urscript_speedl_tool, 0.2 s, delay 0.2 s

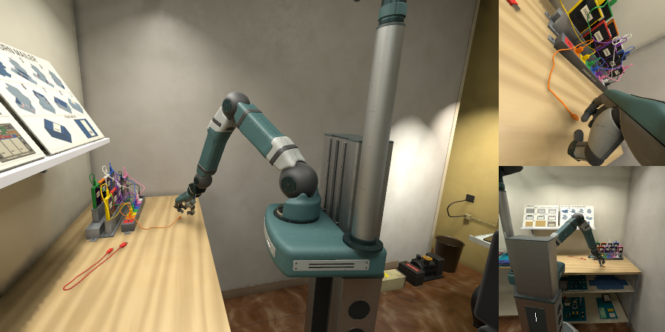R -289 467 1089, 5 95 30, -93 -6 35, 9, tips 18 29 106, 18 64 107, 7 43 74. Base. Camera 501, 1 20 98, 100 -3 0

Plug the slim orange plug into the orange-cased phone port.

speedl(in_tool([0.009, 0.047, 0.040, -0.17, -0.33, -0.36]), a=5)
rq_move(231)
set_thumb([-0.001, -0.002, 0.005])
set_index([-0.001, 0.002, 0.005])
set_middle([-0.001, -0.001, 0.006])
set_base([0.000, 0.000, 0.00])
